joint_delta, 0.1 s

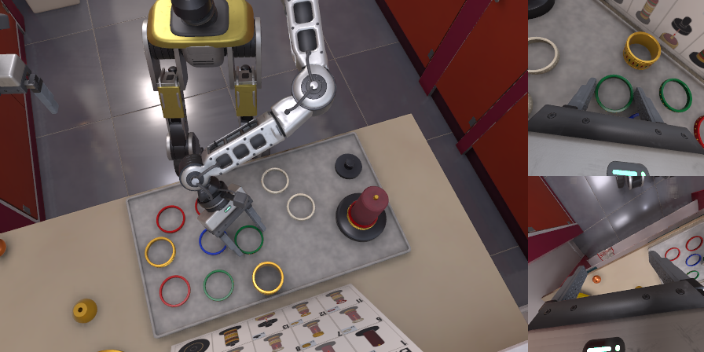R joints -14 131 21 116 -53 76 -146, 360 -299 1091, 0 0 -100, 0 100 0, 110. L joints 71 11 -97 73 33 -94 -64, 564 121 843, 49 51 -71, 72 -70 0, 68. Torso joints 416. Base. Camera 794 137 1738, -39 2 -92, 4 100 1

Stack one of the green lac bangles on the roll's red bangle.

L500499500499500500500495 B500500500
